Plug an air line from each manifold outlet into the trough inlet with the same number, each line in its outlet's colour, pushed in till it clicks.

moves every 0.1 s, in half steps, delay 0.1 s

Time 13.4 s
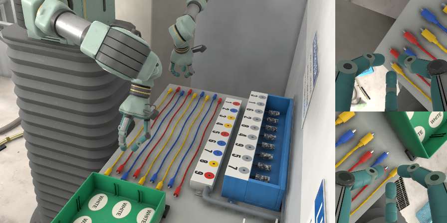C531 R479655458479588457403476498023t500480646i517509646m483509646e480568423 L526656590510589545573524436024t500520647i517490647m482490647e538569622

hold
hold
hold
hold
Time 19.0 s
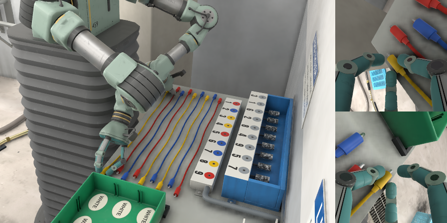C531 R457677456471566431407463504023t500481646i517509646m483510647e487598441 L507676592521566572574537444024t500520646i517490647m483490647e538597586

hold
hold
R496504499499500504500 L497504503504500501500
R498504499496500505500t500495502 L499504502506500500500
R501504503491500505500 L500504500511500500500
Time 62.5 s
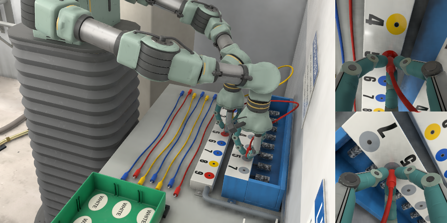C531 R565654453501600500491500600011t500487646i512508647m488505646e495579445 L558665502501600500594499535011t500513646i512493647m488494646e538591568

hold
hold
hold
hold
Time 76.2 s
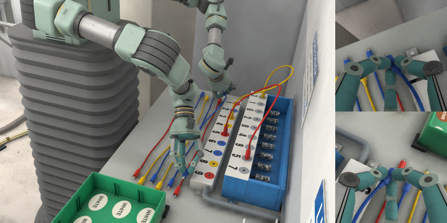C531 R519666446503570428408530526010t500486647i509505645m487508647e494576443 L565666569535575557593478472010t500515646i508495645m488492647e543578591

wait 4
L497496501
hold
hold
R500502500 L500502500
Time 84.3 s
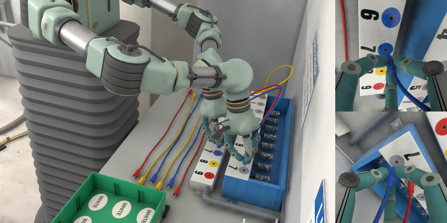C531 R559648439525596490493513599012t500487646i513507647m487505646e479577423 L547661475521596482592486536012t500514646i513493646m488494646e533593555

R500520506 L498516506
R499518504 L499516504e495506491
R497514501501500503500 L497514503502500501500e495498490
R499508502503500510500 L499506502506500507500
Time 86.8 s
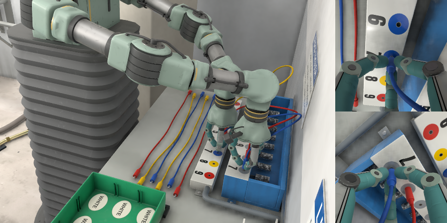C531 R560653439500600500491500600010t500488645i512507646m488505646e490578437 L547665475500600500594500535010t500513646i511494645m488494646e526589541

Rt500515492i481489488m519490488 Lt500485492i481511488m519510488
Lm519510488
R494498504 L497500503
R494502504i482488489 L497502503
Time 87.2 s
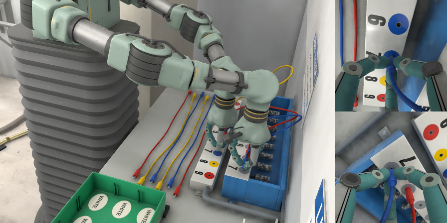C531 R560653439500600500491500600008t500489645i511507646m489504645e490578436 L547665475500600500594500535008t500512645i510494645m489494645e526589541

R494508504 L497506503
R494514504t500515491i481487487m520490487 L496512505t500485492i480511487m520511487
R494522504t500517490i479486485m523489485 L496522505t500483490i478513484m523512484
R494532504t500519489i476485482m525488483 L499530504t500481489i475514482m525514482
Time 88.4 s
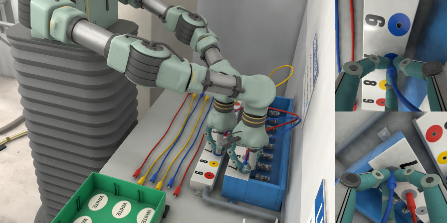C531 R559657439500600500491500600007t500490644i509508644m487500644e491581439 L547668475501600500594500535007t500512645i510495644m489495645e524591539

R496492505 L498496506
hold
hold
Rt500516491i479485485m525493485
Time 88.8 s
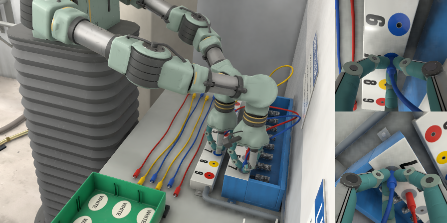C531 R559656439499600500491500600007t500490645i509508644m487500644e490580437 L547668475500600500594500535008t500512645i510495645m489495645e525591540

Rt500509496i488491493m514496493 Lt500481489i477513483m524513483
Rt500501499i499499499m502499499 L498496506t500491495i487507492m514507492
Rt500499500i501501500m499500500 Lt500503499i501499499m500499499
Rt500498499i502501499m498501499 Lt500508501i508495502m494495501
Rt500497499i503502499m498502499 Lt500508501i508495502m494495501
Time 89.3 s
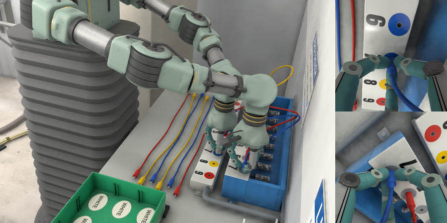C531 R559656439500600500491500600012t500487645i511509645m485501645e490580437 L547668475500600500594500535013t500515645i512493645m487493645e525591540

Lt500506502i508495502m494495502
Ri501501500 Lt500502501i503498501m497498501
Rm499501500 Lm500500501
Rt500498501i502500501m499504501 L497496503t500499500m501501500
R495494502t500497502i503500502m499506502 L497494503i499501500
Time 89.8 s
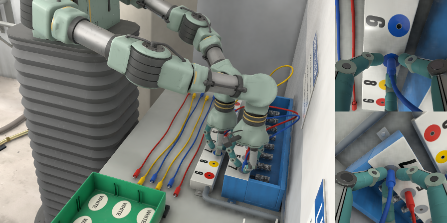C531 R559656439500600500491500600017t500484645i513510644m483503644e490580437 L547668475500600500594500535026t500521647i518489647m482490647e525591540

R497484503t500496502i504500502 L497484503
R497462503m500504501 L498464506
R497436503m500502501 L498436506
R496410505 L498408506
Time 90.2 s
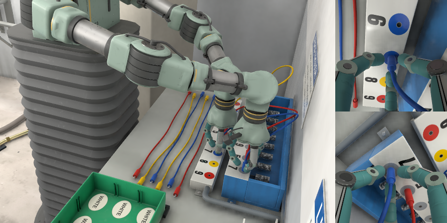C531 R559651439500600500491500600022t500481647i516510646m483509646e490577436 L547663475500600500594500535024t500520647i517490647m483490647e527588541

R496388505i501500500 L496380505
R493368506m500501500 L494356504
R490358505 L491342507
R482354508 L486338514
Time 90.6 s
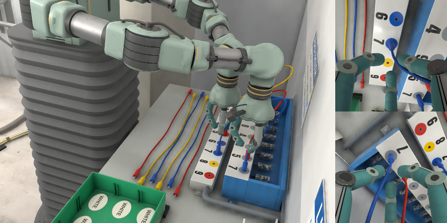C531 R559631439500600500491500600023t500480647i517510646m483510647e488564432 L547641475501600500594499535024t500520647i517490647m483490647e532574544

R462370515499496502500 L473354530502504501500
R428396523499488504500 L460386559504510501500
R394436536496474509500 L453430587509520504500
R365476542494456515500 L459476611515532506500
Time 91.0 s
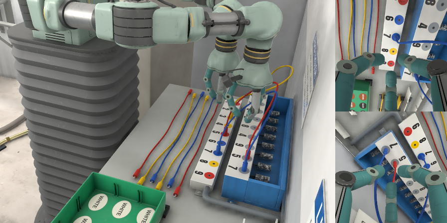C531 R549612442498600499485501599023t500480647i517510646m483510647e481551425 L541620483500600502595499530024t500520647i517490647m483490647e537559553

R351508547492440520500 L470508621519544505500
R345526549491432524500 L476526628521550506500
R352536547492428525500 L479532631523552507500e522504575
R370544541492430525500 L480538638523550507500e520504581
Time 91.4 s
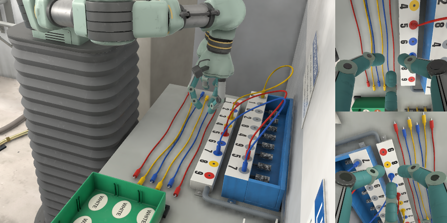C531 R524614450489599491450502587023t500480647i517510646m483510647e471548417 L537623504500599513600500503024t500520647i517490647m483490647e541557566

R391556532493434523500 L482546645521548506500e518508586
R413566526492438520500 L483552652521546506500e515508594
R425570520492440520500 L484554655519544505500
R433570519492440520500 L485554658519544505500
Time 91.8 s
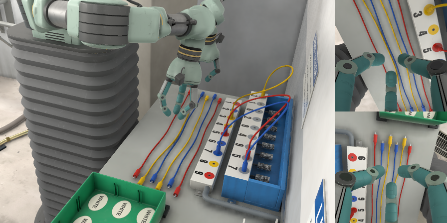C531 R507625454482596480421498561023t500480647i517510646m483510647e471551416 L534631530502597525597505475024t500520647i517490647m483490647e544558583

R433570519492440520500 L485556658519544505500
R433572519492440520500 L484556657519544505500
R431572518495440519500 L484556657519544505500
R431572518495440519500 L481554658519544505500
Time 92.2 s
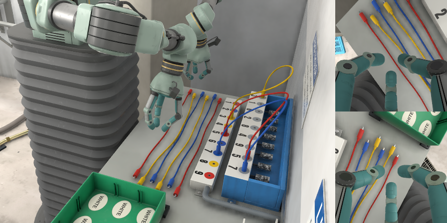C531 R495638456480593469405489530023t500480647i517510646m483510647e475555419 L532641557507593535587512451024t500520647i517490647m483490647e544560600

R431572518493440519500 L482556656519542505500
R433572517493442519500 L481558652519542505500
R438576510493450517500 L483564635517536505500
R447584503496464511500 L484574606512526503500
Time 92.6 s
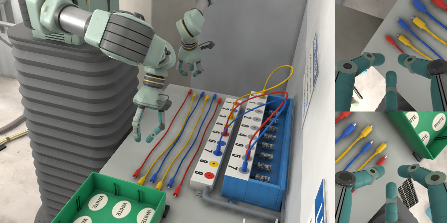C531 R484651459482589458402479497023t500480647i517510646m483510647e482563424 L530652584514589543572521433024t500520647i517490647m483490647e541562615

R457586496498480506500 L487578572507516503500
R469576492499490502500 L490572543
R480554490 L492552520
R490528494 L494528509
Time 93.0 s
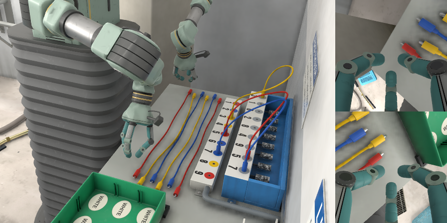C531 R478664458484588455404476488023t500480647i517510646m483510647e483573426 L528664594515588544566524429024t500520647i517490647m483490647e539570619

hold
R496500499
hold
hold
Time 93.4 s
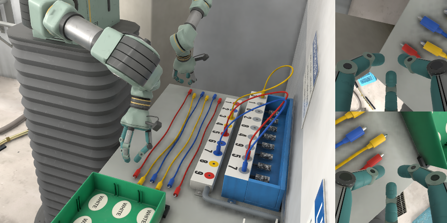C531 R478666457484588455404476488023t500480647i517510646m483510647e483574426 L528666594516588544566524429024t500520647i517490647m483490647e539571619

hold
hold
R499498497 L498496495
hold
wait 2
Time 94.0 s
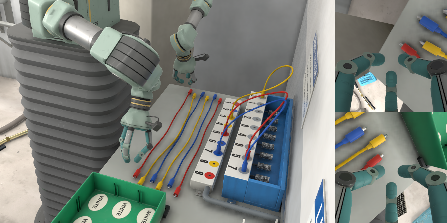C531 R478666457484588456404476488023t500480647i517510646m483510647e482574426 L528666594516588544566524429024t500520647i517490647m483490647e540571619

R503510499499500497500 L504508500500500496500
R510522497498502495500 L513520501498502493500
R517538494497502490500 L522536504495504490500
R521546491498502488500 L526546504495504490500
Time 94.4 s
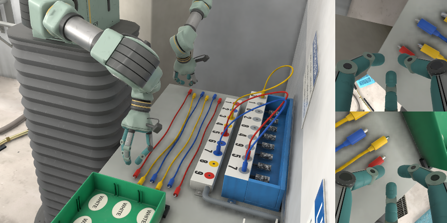C531 R480669457485588455403478489023t500480647i517510646m483510647e483576427 L530669594519588543566521428024t500520647i517490647m483490647e539573619

R518544492497500490500 L522544504
R509536495 L512536503498502493500
R503524499494500500500 L500522500504498495500
R496516505490502505500 L489514500510496495500
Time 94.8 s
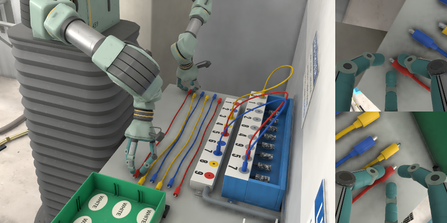C531 R482676456489588453402482489023t500480647i517510646m483510647e483581428 L533676594523588543567518428024t500520647i517490647m483490647e539578618

R493508508483506511500 L484506498520490497500
R490504509477508515500 L477504499527488498500
R487502510474508516500m498500501 L474502501531486497500
R487502510474508518500t500499500 L471502502531484497500m498499501
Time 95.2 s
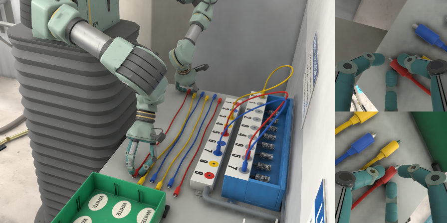C531 R481677457481580444404474496022t500481646i517510646m484510646e489584436 L530677594521581555571526435023t500519646i517490647m484491646e541582607

R486504509474510518500 L471504504531484497500
R486504509474510518500t500498501m497501501 L471504502531484497500
R488504508476508516500 L478504502529488498500t500502501m497499501
R493504506479506515500 L483504500527490498500
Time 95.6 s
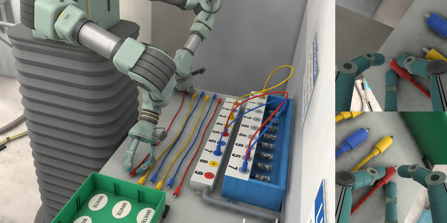C531 R480677458470568433406465506022t500482646i517510646m484510646e494588447 L526677595518569570578534447022t500518646i517490647m484490646e542587596

R497504503482502512500t500497501m497501501 L489504496522494500500t500503501
R497504501488500508500m497501501 L494504489518498498500
R497504501491500505500t500496502 L494502483511500500500t500504502
R496502500494500504500m496500501 L495502481506500500500m496500501
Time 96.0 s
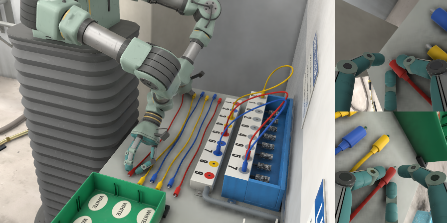C531 R480677458466561428409461510022t500482646i517510646m484510646e496590453 L525677594517560578579539453022t500518646i517490647m484489646e541590587

R496502499t500495502 L496502483t500505502
Rt500501502i497498501m501498501 L497502490502500501500t500499502i496502500m501503501
R496504499t500504500i496498500m503497500 Lt500497501i495502500m503504500
Rt500504500i496497500m504497500 Li495502500m504504500
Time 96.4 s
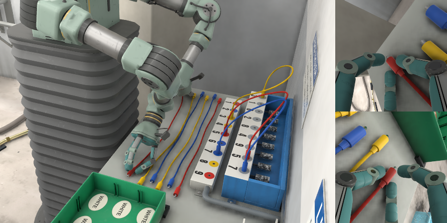C531 R480677459466559427409460511018t500484647i515509647m485509647e497591454 L525677592517559579579540454017t500515646i515491647m486490647e541591585

Rt500502499i496498498m503497498 Lt500497499i495503498m504504498
Rt500502499i496498498m503497498
Rt500502499i496498498m503496498 Lt500497499i496503498m504505498
L497500501
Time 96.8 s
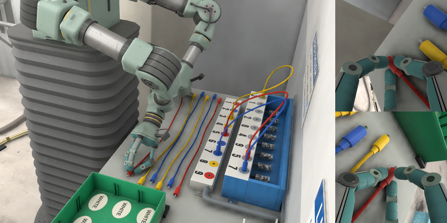C531 R480677458466559427409460511012t500486646i511506645m487509646e497591454 L525677591517559579579540454011t500513646i510494645m487491647e540591585

hold
hold
R496494499 L497494501
R496484499 L497484501
R498470499 L497470501t500498499i501499500m503504498
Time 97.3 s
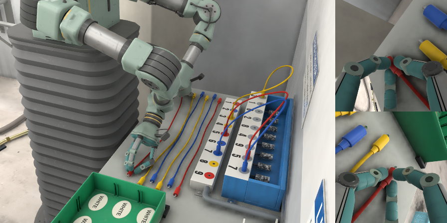C531 R479677458466559427409460510011t500486646i509506645m487509646e497590454 L525677591517559579579540454010t500514646i508495645m487491647e541590585

R501456498501502498500 L501454498499500497500t500498499i501499501m502504498
R514442497500504489500 L511442487493496491500i502499501
R533434493499506476500 L527432474486492482500i501499501
R556430488497508458500 L550430455475486471500t500497498i499500499m503504498
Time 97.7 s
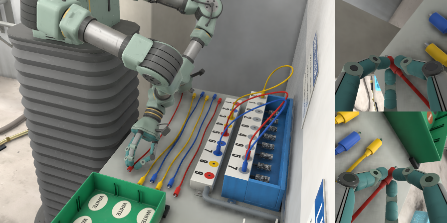C531 R481670458466560428408463512011t500486646i509506645m487509646e498583451 L526670590517560578581537454011t500514647i509495645m488491647e543583586

R577434485499512444500 L569432443470482462500t500496498
R593450476499514437500 L588450434466480456500
R603468472499514437500 L600468432466480456500
R607488467499512442500 L606486432467480457500t500497499
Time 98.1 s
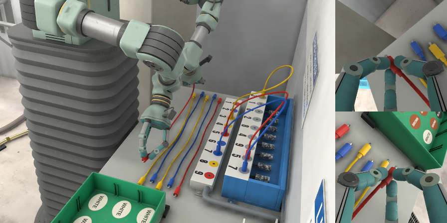C531 R495660455482568429402494518011t500486646i509506645m487509646e497572446 L539660580524569568590510459010t500514646i508495644m488491646e544573590

R606500466497510447500 L608498439470482462500
R591518465498508456500 L598514453476486469500
R571530466498506467500 L583528470481490477500
R548536471500504478500 L560534483489494485500
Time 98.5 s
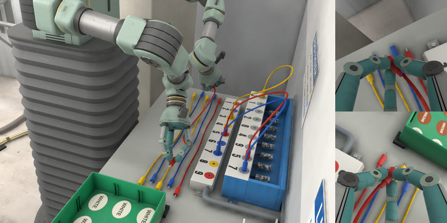C531 R513661449498570429406523525011t500486646i509506645m487509646e495572443 L557661570532574559594484469010t500514646i508495644m488491646e544574590

R530532479501502487500 L542530491493498491500
R514520486 L523518496496500494500
hold
hold
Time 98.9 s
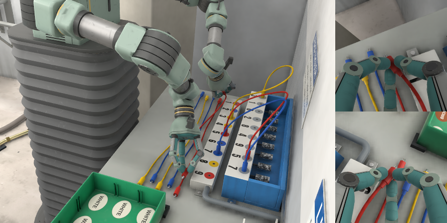C531 R519666446502570429408530526011t500486646i509506645m487509646e495576443 L565666568535574557593478472010t500514646i508495644m488491646e544577590

hold
hold
hold
R502502501 L501502498m502505499
R506508500i501500500m501496499 L503508497i501500501m501505499
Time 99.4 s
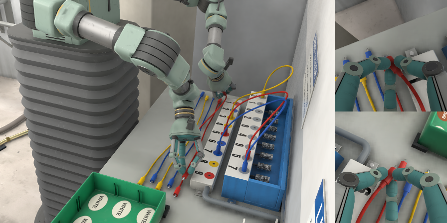C531 R519667445503570429408530526011t500486646i509506645m487509646e494576443 L565666568536574557593477471010t500514646i508495644m488491646e544577590

R512514498499498497500t500502500 L508516497
R514518497i501501501 L510520495
R514518497m501497499 L512522496t500498499
R512516496 L510520495
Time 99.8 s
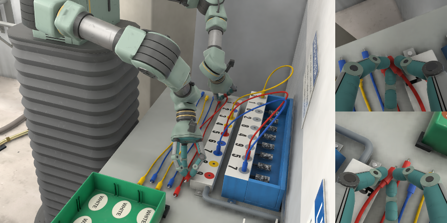C531 R521669445504570428408531525012t500485647i510506645m487508646e495579444 L567669568535574557593477472011t500514646i509495645m487491647e543580588

R510512497 L510516495
R508508497i499498499 Lm501502499
R499494502m502499499 L498496499m502501499
R490482505 L490484503m502501499
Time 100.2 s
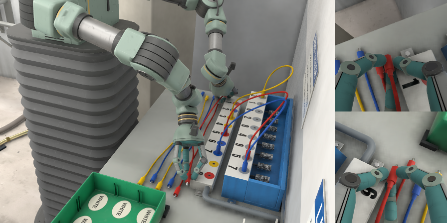C531 R522671445504569428408531525013t500487646i514509647m487506646e495580445 L568671568535574557593477472013t500512645i515491647m488493646e543582588

R483472506 L485474505499500502500
R478470506i497499499 L480468507
R481476505500500500500
hold
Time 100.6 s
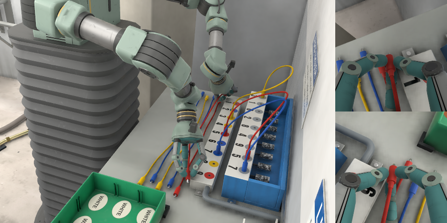C531 R520668446504570428408531525013t500487646i514508646m487506646e495576443 L566667568535575557593478472012t500513646i513493647m487494646e544578590

hold
Ri498499499 L498496499
hold
hold
